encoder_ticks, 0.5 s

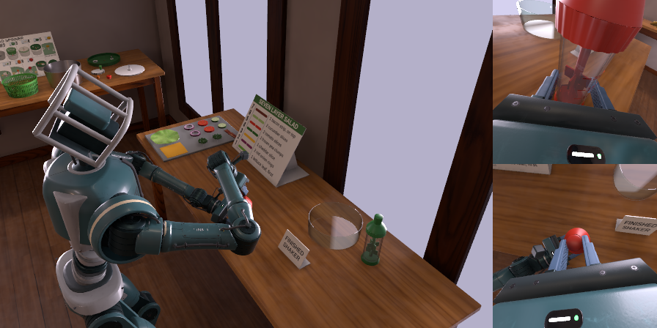R joints 74 23 -73 104 -128 86 56, 520 -20 1023, 49 16 -86, 32 -95 1, 27. L joints 47 31 -82 84 -146 0 19, 532 -19 855, 53 -79 -32, -83 -55 -1, 58. Torso joints 437. Base. Camera -122 -1078 1961, 44 70 -55, 84 -54 -2
2890,2313,1215,3227,590,3031,2681,27,2581,2399,1111,3004,390,2054,2269,58,437,0,0,2048

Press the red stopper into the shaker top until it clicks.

2873,2309,1205,3209,572,3005,2676,0,2581,2399,1111,3004,389,2053,2269,48,437,0,0,2048
